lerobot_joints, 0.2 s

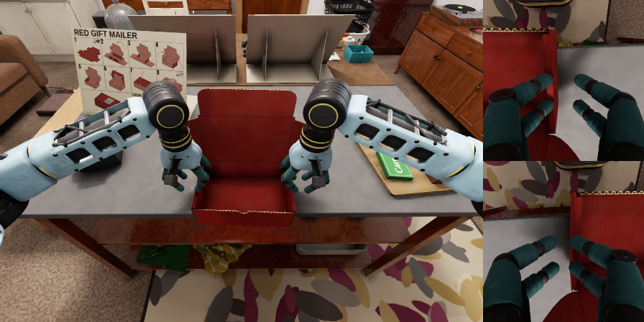R joints 74 42 -72 109 81 -101 -23, 440 -143 878, 0 0 -100, 4 100 0, 13, tips 19 -15 128, 19 15 128, -19 15 128, -19 -13 128. L joints 71 39 -70 106 78 -100 -29, 452 127 868, 0 -2 -100, 4 100 -2, 25, tips 19 20 131, 19 -21 131, -19 -21 131, -19 21 131. Torso joints 608. Base. Head 0 49. Camera 129 -1 1311, 66 0 -75, 0 -100 0
{"right_j1.pos": 73.7, "right_j2.pos": 42.2, "right_j3.pos": -71.7, "right_j4.pos": 109.5, "right_j5.pos": 80.8, "right_j6.pos": -100.7, "right_j7.pos": -23.1, "right_grip.pos": 12, "right_thumb_x.pos": 18.6, "right_thumb_y.pos": -14.5, "right_thumb_z.pos": 128.2, "right_index_x.pos": 18.6, "right_index_y.pos": 14.9, "right_index_z.pos": 128.3, "right_middle_x.pos": -18.6, "right_middle_y.pos": 14.6, "right_middle_z.pos": 128.5, "right_ring_x.pos": -18.6, "right_ring_y.pos": -13.1, "right_ring_z.pos": 127.7, "left_j1.pos": 71.3, "left_j2.pos": 38.7, "left_j3.pos": -70.4, "left_j4.pos": 105.7, "left_j5.pos": 78.0, "left_j6.pos": -100.0, "left_j7.pos": -29.0, "left_grip.pos": 22, "left_thumb_x.pos": 18.7, "left_thumb_y.pos": 20.2, "left_thumb_z.pos": 130.8, "left_index_x.pos": 18.6, "left_index_y.pos": -20.7, "left_index_z.pos": 131.1, "left_middle_x.pos": -18.6, "left_middle_y.pos": -20.7, "left_middle_z.pos": 131.3, "left_ring_x.pos": -18.6, "left_ring_y.pos": 20.6, "left_ring_z.pos": 131.0, "t1.pos": 607.9, "forward.pos": 0.0, "left.pos": 0.0, "turn_left.pos": 0.0, "pan.pos": 0.1, "tilt.pos": 48.6}

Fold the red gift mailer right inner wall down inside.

{"right_j1.pos": 72.5, "right_j2.pos": 42.3, "right_j3.pos": -72.5, "right_j4.pos": 109.0, "right_j5.pos": 79.4, "right_j6.pos": -99.5, "right_j7.pos": -23.7, "right_grip.pos": 21, "right_thumb_x.pos": 18.6, "right_thumb_y.pos": -19.0, "right_thumb_z.pos": 130.3, "right_index_x.pos": 18.6, "right_index_y.pos": 19.2, "right_index_z.pos": 130.5, "right_middle_x.pos": -18.6, "right_middle_y.pos": 20.2, "right_middle_z.pos": 131.0, "right_ring_x.pos": -18.6, "right_ring_y.pos": -19.3, "right_ring_z.pos": 130.0, "left_j1.pos": 70.9, "left_j2.pos": 38.3, "left_j3.pos": -71.3, "left_j4.pos": 105.2, "left_j5.pos": 77.2, "left_j6.pos": -99.9, "left_j7.pos": -28.9, "left_grip.pos": 28, "left_thumb_x.pos": 18.7, "left_thumb_y.pos": 20.5, "left_thumb_z.pos": 130.8, "left_index_x.pos": 18.6, "left_index_y.pos": -26.9, "left_index_z.pos": 133.2, "left_middle_x.pos": -18.6, "left_middle_y.pos": -23.7, "left_middle_z.pos": 132.9, "left_ring_x.pos": -18.6, "left_ring_y.pos": 20.6, "left_ring_z.pos": 130.3, "t1.pos": 607.2, "forward.pos": 0.1, "left.pos": -0.1, "turn_left.pos": 0.0, "pan.pos": 0.1, "tilt.pos": 48.6}
